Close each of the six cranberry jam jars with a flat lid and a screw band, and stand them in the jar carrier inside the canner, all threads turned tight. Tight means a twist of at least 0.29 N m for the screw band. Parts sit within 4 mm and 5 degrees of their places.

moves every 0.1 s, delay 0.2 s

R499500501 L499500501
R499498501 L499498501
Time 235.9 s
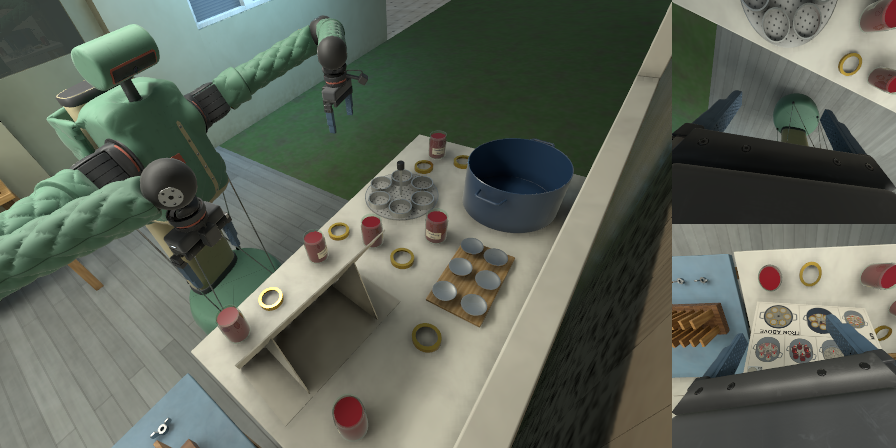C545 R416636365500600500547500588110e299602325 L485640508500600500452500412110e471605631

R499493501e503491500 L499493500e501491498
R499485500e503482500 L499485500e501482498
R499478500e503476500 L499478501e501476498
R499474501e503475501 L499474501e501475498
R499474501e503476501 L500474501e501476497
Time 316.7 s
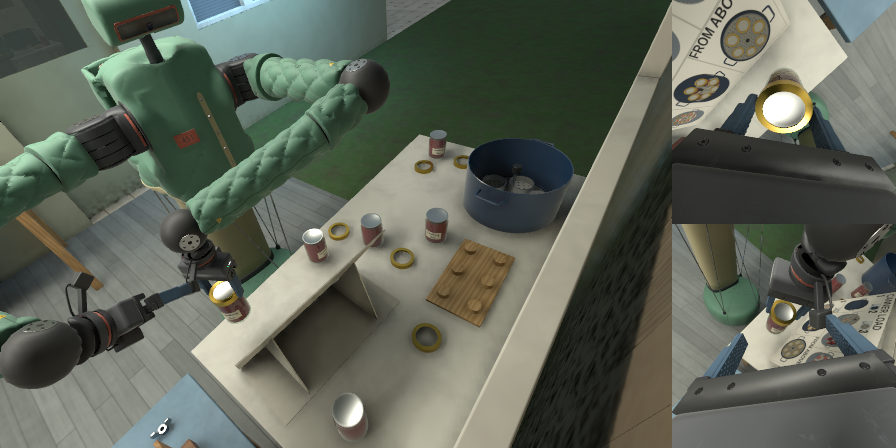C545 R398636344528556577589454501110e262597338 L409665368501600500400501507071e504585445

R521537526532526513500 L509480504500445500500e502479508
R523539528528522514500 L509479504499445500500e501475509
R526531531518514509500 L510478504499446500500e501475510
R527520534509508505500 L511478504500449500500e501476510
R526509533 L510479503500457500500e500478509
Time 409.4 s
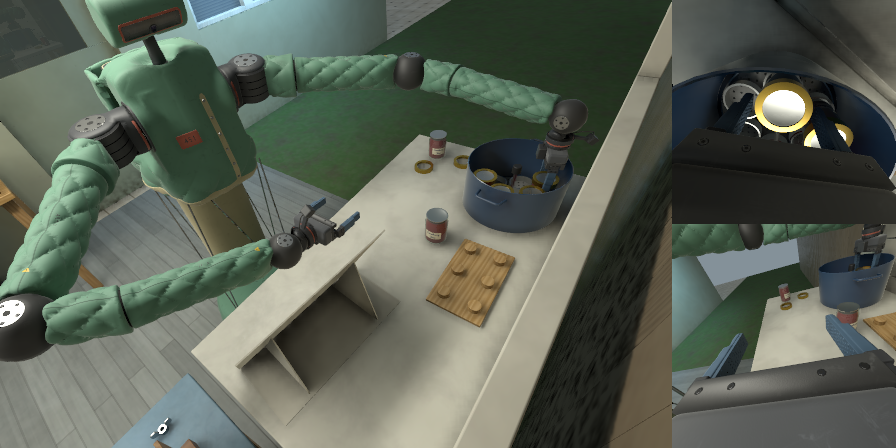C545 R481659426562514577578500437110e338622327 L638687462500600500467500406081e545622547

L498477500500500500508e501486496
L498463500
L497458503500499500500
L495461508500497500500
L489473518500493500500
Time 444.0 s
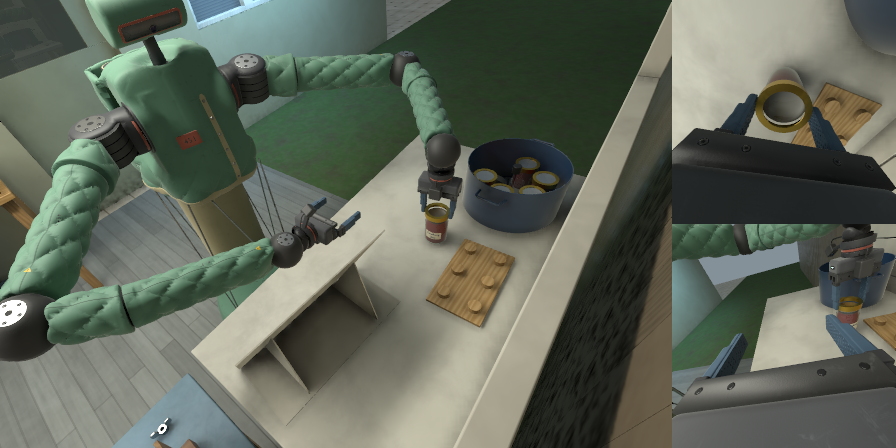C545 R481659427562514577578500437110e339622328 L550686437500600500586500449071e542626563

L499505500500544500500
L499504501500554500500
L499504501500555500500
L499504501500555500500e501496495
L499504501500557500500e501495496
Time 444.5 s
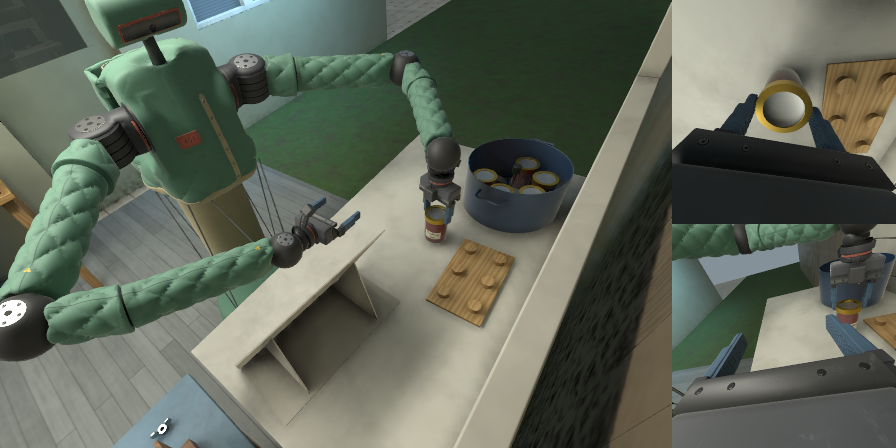C545 R481659427562514577578500437110e339623328 L550688437500600500548500412071e543625562

L499504501500557500500e501496496
L499504501500556500500
L499504501500555500500
L499504501500557500500
L499504501500556500500e501496497
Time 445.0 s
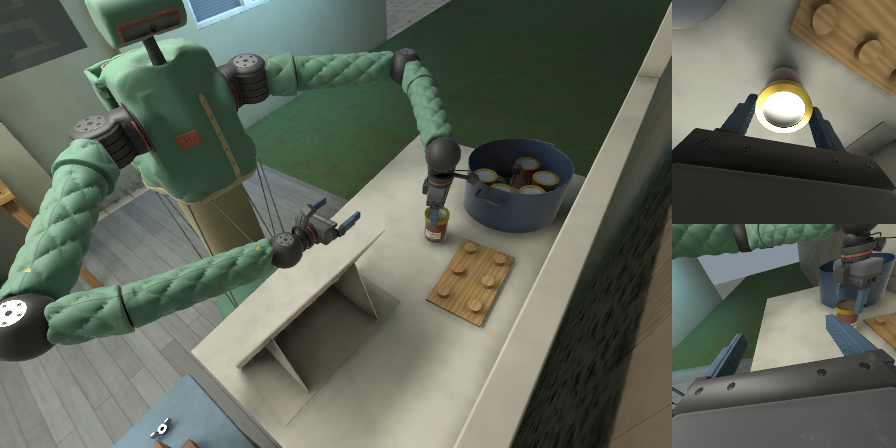C545 R481659427562514577578500437110e339623328 L550688437500600500450500414071e543623562

L499504501500557500500e501494496
L499505501500558499500
L499504501500558500500
L499504501500557500500
L499504501500556499500e501496496
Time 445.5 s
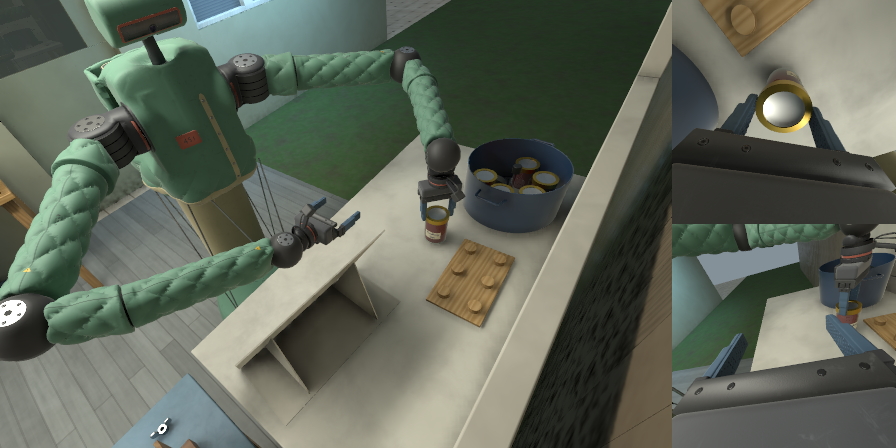C545 R481659427562514577578500437110e339622328 L550688437500600500400500500071e543622562

L499504501500549500500
L499504501500529500500
hold
hold
L499497501500498500500
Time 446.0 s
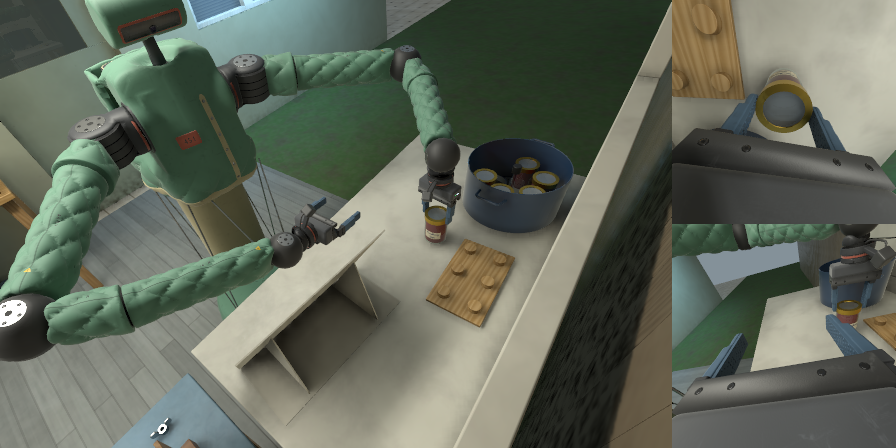C545 R481659427562514577578500437110e339623328 L550688437500600500435500576071e543621562

L499488502500492500500
L500477505500477500500
L500469508500462499500
L500468512500453499500e500487509
R499500501 L500472516500448500500e499487511
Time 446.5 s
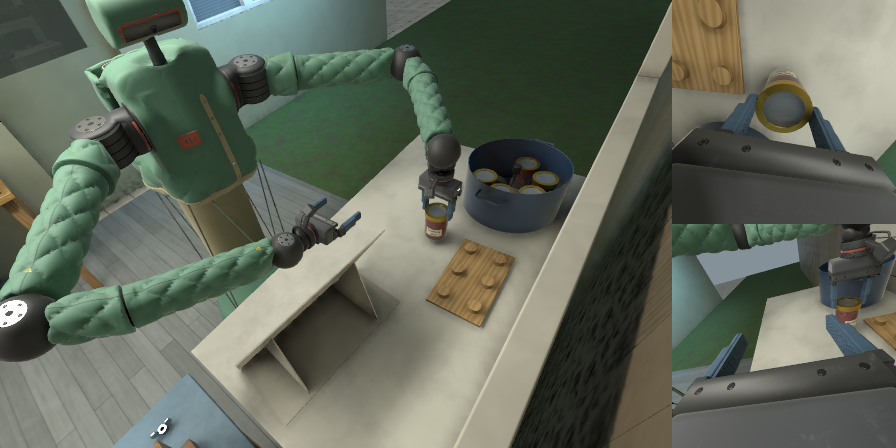C545 R481659427562514577578500437110e339623328 L550684438500600500425500566071e543620563

R505499503 L501477517500445500500e498493514
R514496507 L501479517500444500500e498493513
R528493514 L501481516500445500500e498494512
R541487519 L501480515500444500500e498494512
R550484524 L501482516500445500500e498493511
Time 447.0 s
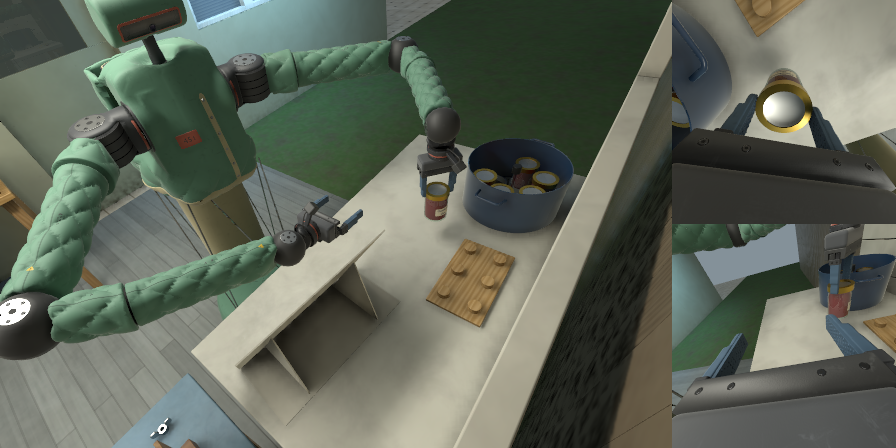C545 R484658428562514577578500437110e342622328 L551671446500600501403500477071e542615571

R555483526 L501481515500445500500e498493511
R558481527 L500479515499444500500e497494513
R557482526 L500480516500444500500e497493513
R554488526 L500480517500444500500
R552498525 L501480517500444500500
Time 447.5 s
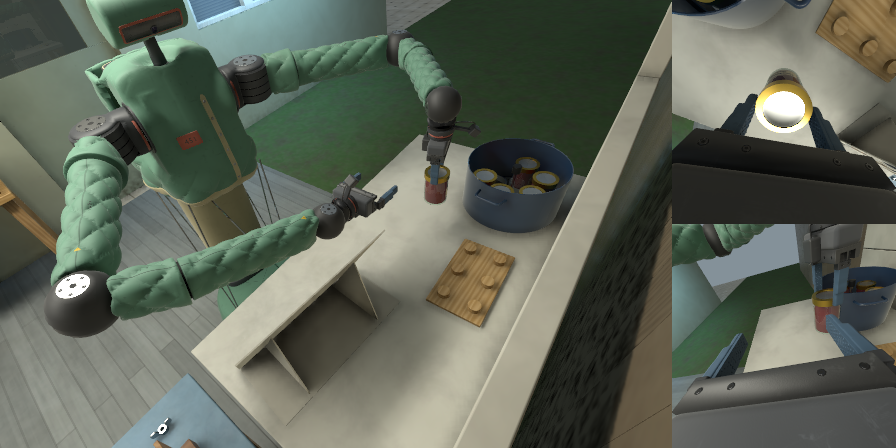C545 R508651440562514577578500438110e371618336 L552662453500600500461500408071e540612579

R549514523 L501478517500445500500
R547528523 L501477518500446500500
R542530525e543523532 L501478517500454500500e495492512
R538523529e541517533 L500480515500464499500e497491510
R532513531e538512532 L499484512500474499500
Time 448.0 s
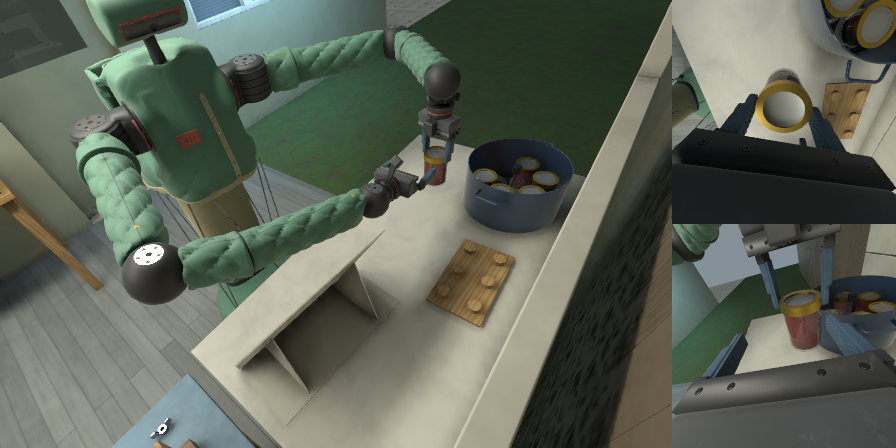C545 R536651454561514578578500438110e397622351 L553651462499600500558500419071e537610588

R526506530500501500482e532504528 L499489508500484500500
R518501522 L499493504500493500500
R511501514 L499497502500498500500
R504500505
hold
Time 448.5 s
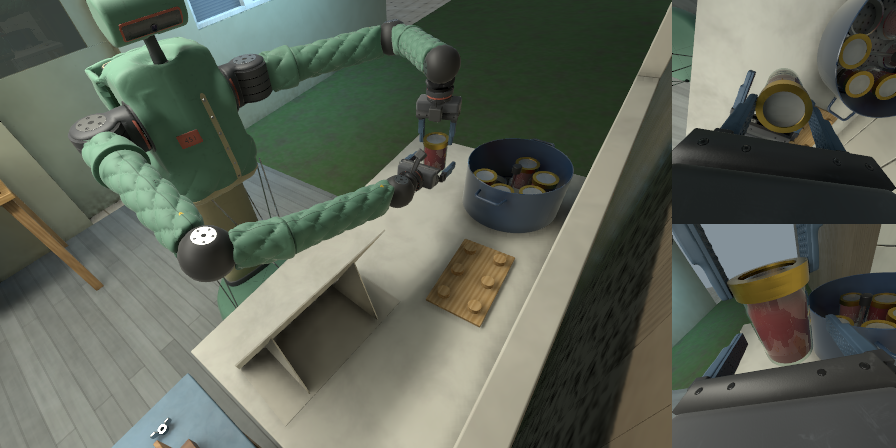C545 R555659471562514577578500438104e414627366 L553643469500600500591500459071e536607592

hold
hold
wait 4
L498498499
hold
hold
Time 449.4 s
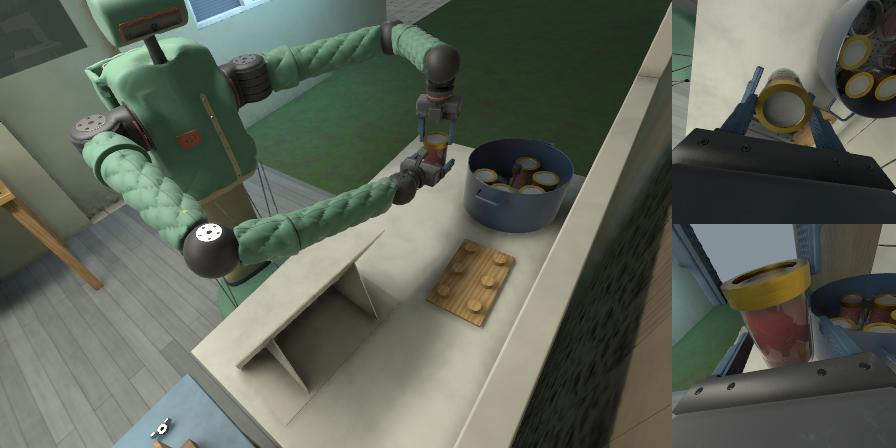C545 R556659472562514577578500437092e415627367 L553643469500600500591500459071e535607592

hold
R498500501500500499472
hold
hold
hold
L499499500500512499500
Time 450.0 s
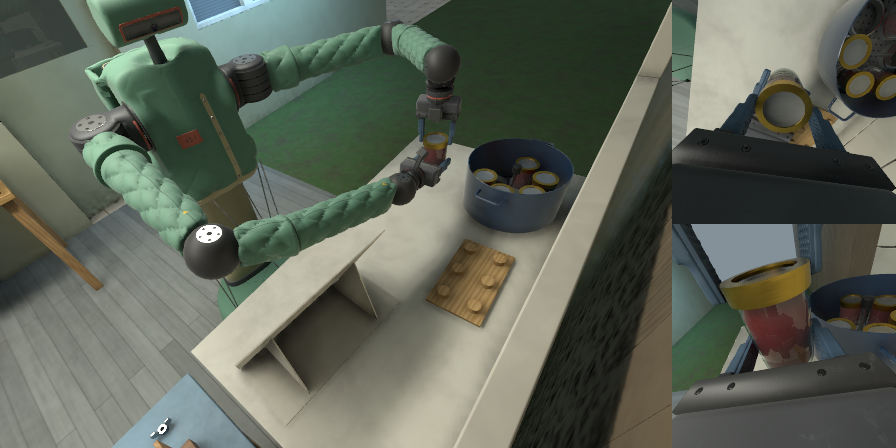C545 R556659472562514577578500437068e415628367 L553643469499600500591501459071e536607592

R498499501500499500494 L499499500500534499500
L499499500500550499500
R498500500 L499500500500556499500
L499500500500557499500e501500499
L499499500499556499500
